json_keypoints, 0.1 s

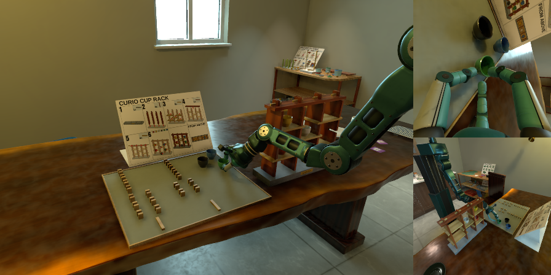R 635 -82 53, 71 -29 -64, -2 -92 38, 26, tips 0 -21 153, 18 11 152, -18 11 152. Base. Camera 56 771 605, 58 -71 -39, -77 -64 2
{"arm": {"points": [550.0, -47.8, 130.2, 636.0, -61.0, 44.5, 634.9, -103.1, 62.0], "thumb": [0.0, -20.9, 152.6], "index": [18.4, 10.6, 152.2], "middle": [-18.3, 10.6, 152.3]}, "base": [0.0, 0.0, 0.000]}

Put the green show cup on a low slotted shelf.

{"arm": {"points": [554.7, -50.1, 115.4, 640.9, -63.3, 30.0, 639.8, -105.3, 47.4], "index": [17.7, 10.5, 152.0], "middle": [-18.0, 10.3, 152.7]}, "base": [-0.1, 0.0, 0.000]}
